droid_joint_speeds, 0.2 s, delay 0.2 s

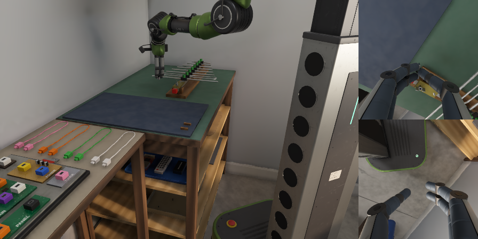R joints 0 -22 58 0 -69 0, 103 -221 673, 12 0 -99, 99 0 12, 30, tips 0 -24 146, 12 23 147, -12 23 147. L joints 23 1 87 25 -56 138, 506 365 920, 0 1 -100, 98 -18 0, 0, tips 0 8 145, 12 -7 146, -12 -7 146. Torso joints 824. Base. Camera -659 724 1260, 84 -33 -42, -37 -93 0

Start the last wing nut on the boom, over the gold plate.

[0.00, 0.00, 0.00, 0.00, 0.00, 0.00, 0.76, 0.000, 0.000, 0.000, 0.000, 0.000, 0.000, 0.000, 0.000, 0.000, -0.33, 0.05, -0.06, -0.17, 0.08, 0.28, 1.00, 0.000, 0.000, 0.000, 0.000, 0.000, 0.000, 0.000, 0.000, 0.000, 0.000, 0.000, 0.000, 0.00]
